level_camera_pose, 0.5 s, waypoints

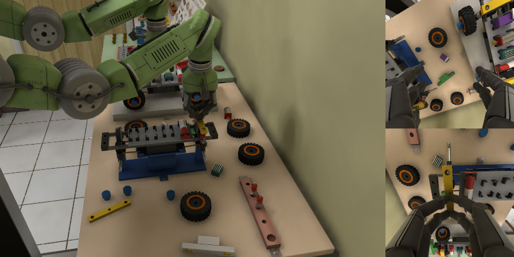R 15 493 774, -2 99 17, -98 1 -18, 0, tips 19 -4 146, 18 6 146, -18 5 147, -18 -6 147. L -104 458 936, 1 100 0, 27 0 96, 100, tips 18 58 147, 18 -58 147, -18 -58 147, -18 58 147. Base. Camera 670, 0 58 81, 100 0 0
R504623443498599517402501482000t500500500i500500500m500500500r500500500 L474615484501600500527500596100t500500500i500500500m500500500r500500500 B500500500

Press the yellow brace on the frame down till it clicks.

R504621443497598517402500482014t500488501i500510501m500510500r500491500 L475615484500600500527500596100
